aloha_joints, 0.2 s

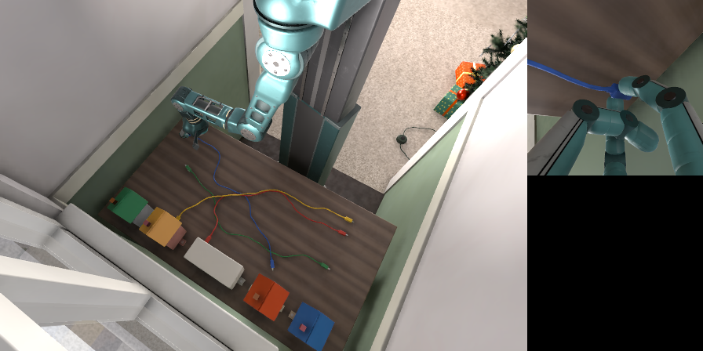R joints 71 9 84 0 -107 -1, 204 -369 47, 15 -42 -90, 30 -84 44, 21, tips 0 30 107, 12 7 154, -12 7 154. Torso joints 753. Base. Camera 463 308 1083, -29 -29 -91, -70 72 -1
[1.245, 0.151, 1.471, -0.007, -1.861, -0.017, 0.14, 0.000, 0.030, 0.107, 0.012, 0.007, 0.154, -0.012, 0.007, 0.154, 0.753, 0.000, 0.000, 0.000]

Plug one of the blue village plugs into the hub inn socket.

[1.166, 0.025, 1.680, -0.025, -1.905, -0.096, 0.04, 0.000, 0.030, 0.107, -0.002, -0.001, 0.147, 0.002, -0.001, 0.146, 0.753, 0.000, 0.000, 0.000]
